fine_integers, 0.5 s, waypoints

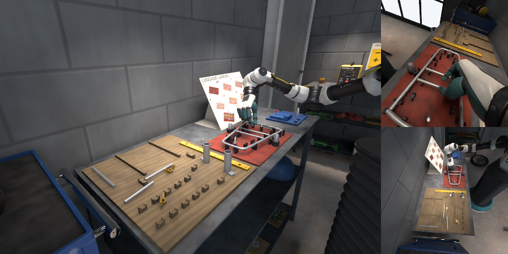R 438 -383 74, -27 25 -93, 67 74 0, 8, tips 15 30 125, 15 63 126, 6 44 74, -10 40 66, -22 40 59. Base. Camera 682 505 393, 6 -93 -36, -100 -5 -2
43834,-38251,7357,-10071,-25986,-1910,778,1504,3031,12458,1526,6268,12554,621,4350,7398,-967,4021,6590,-2181,3954,5945,0,0,0

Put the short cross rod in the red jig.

43600,-38464,7399,-10056,-25979,-1967,736,1517,3066,12459,1513,6314,12561,625,4323,7345,-971,4009,6541,-2167,3956,5953,887,1599,-3
